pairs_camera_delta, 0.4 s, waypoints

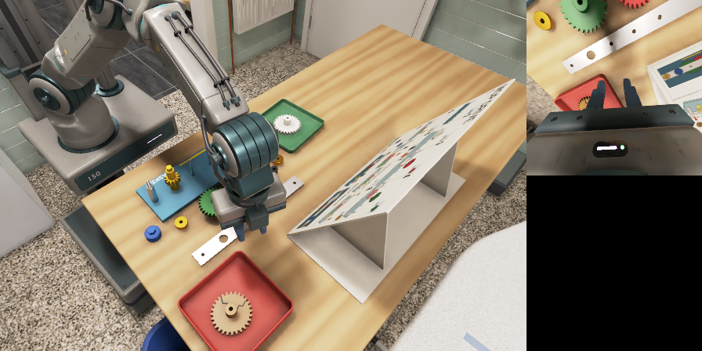R -22 100 603, 1 62 78, 93 -30 23, 32. Base. Camera 617, 1 -63 -78

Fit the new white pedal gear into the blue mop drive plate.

position x=+37 y=-106 z=+98 rotation rx=+0.3 ry=-1.6 rz=-0.9 | base forward=+0 left=+0 turn_left=+0.0
